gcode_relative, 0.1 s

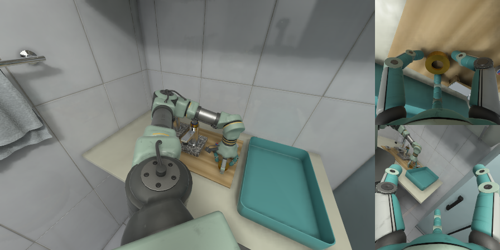R 301 -285 405, 34 94 -7, 94 -33 7, 142, tips 0 -82 147, 71 41 147, -71 41 147. L 348 457 25, 0 -1 -100, -37 93 0, 64, tips 0 40 147, 35 -20 146, -34 -20 147. Base. Head 72 35. Camera 43 92 578, 25 77 -58, 95 -31 0

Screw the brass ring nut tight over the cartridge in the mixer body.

T2 G91 G1 X0.0 Y0.0 Z0.0 A0.0 B0.0 C0.0 S61.5
T2 M100 (thumb) 0.0 -2.3 0.3
T2 M100 (index) -2.3 0.9 -0.2
T2 M100 (middle) 2.7 1.5 0.0
